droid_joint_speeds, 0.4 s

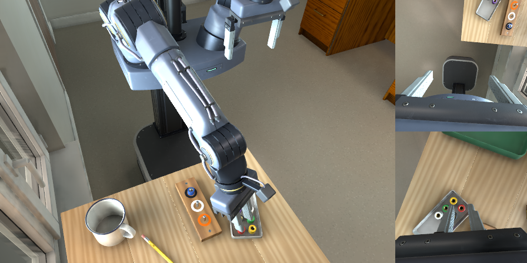R joints -4 68 -2 47 -13 47 -18, 729 -128 63, 32 16 -93, 44 -90 0, 26. L joints -41 30 -9 79 -13 83 35, 446 19 317, 0 0 -100, 0 -100 0, 110. Torso joints 518. Camera 956 -359 701, -61 29 -74, 41 91 2

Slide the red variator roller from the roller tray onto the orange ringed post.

[0.01, 0.00, 0.01, 0.00, 0.00, -0.03, -0.01, 0.76, 0.00, 0.00, 0.00, 0.00, 0.00, 0.00, 0.00, 0.00, 0.000]
